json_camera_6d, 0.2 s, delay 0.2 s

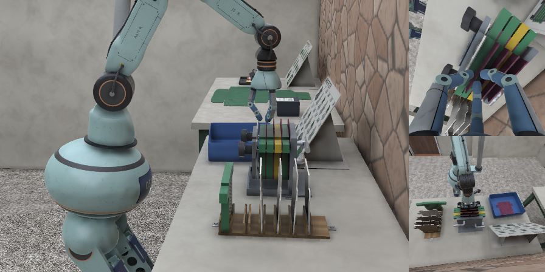R 192 -61 1740, 0 96 27, 99 3 -12, 16, tips 0 -16 147, 14 8 147, -14 8 146. Base. Camera 1429, -1 -96 -26
{"arm": {"position": [0.192, -0.061, 1.740], "rotation": [0.120, -0.270, 0.955, 0.993, 0.031, -0.116], "gripper": 0.016, "thumb": [0.000, -0.016, 0.147], "index": [0.014, 0.008, 0.147], "middle": [-0.014, 0.008, 0.146]}, "base": [0.000, 0.000, 0.000]}

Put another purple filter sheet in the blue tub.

{"arm": {"position": [0.201, -0.061, 1.739], "rotation": [0.118, -0.267, 0.957, 0.993, 0.016, -0.118], "gripper": 0.016, "thumb": [0.000, -0.016, 0.147], "index": [0.014, 0.008, 0.147], "middle": [-0.014, 0.008, 0.146]}, "base": [0.000, 0.000, 0.000]}
